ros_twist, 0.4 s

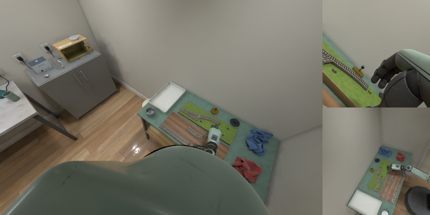R 590 -156 89, 56 -13 -82, 83 4 56, 51, tips 20 21 149, 31 92 150, 8 91 150, -13 48 79. Base. Camera 93 33 946, 50 26 -82, 46 -89 0

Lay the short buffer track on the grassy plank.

twist: {linear: {x: -0.156, y: -0.039, z: -0.014}, angular: {x: 0.12, y: 0.49, z: -0.20}}
gripper: {position: 0.051}
thumb: {thumb_x: 0.000, thumb_y: 0.000, thumb_z: 0.000}
index: {index_x: 0.000, index_y: 0.000, index_z: 0.000}
middle: {middle_x: 0.000, middle_y: 0.000, middle_z: 0.000}
ring: {ring_x: 0.000, ring_y: 0.000, ring_z: 0.000}
cmd_vel: {linear: {x: 0.000, y: 0.000}, angular: {z: 0.000}}
